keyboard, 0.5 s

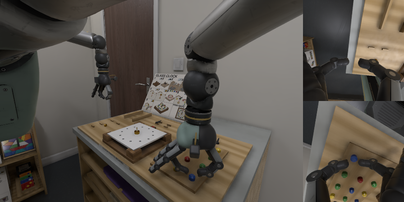R 107 268 323, -1 100 1, -97 -1 25, 19, tips 0 -19 129, 23 103 129, 0 17 130, -23 101 130. L -271 177 826, 0 100 -1, 75 -1 -66, 18, tips 0 19 129, 23 -103 129, 0 -17 130, -23 -102 129. Base. Camera 303, 0 22 98, 100 0 0

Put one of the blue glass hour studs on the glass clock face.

R> a1 w2 L> x1
